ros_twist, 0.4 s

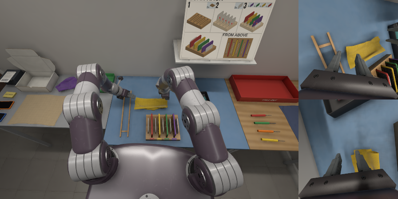R 575 -84 873, 29 -24 -93, -96 -3 -29, 44. L 544 183 876, 28 -51 -81, -41 -83 38, 44. Base. Head 5 57. Camera 13 7 1678, 54 4 -84, 8 -100 0

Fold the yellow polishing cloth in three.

right_twist: {linear: {x: -0.011, y: -0.008, z: 0.029}, angular: {x: 0.05, y: 0.06, z: 0.00}}
right_gripper: {position: 0.044}
left_twist: {linear: {x: -0.006, y: 0.002, z: 0.034}, angular: {x: 0.29, y: -0.24, z: -0.49}}
left_gripper: {position: 0.044}
cmd_vel: {linear: {x: 0.000, y: 0.000}, angular: {z: 0.000}}
head: {pan: 0.00, tilt: 0.00}
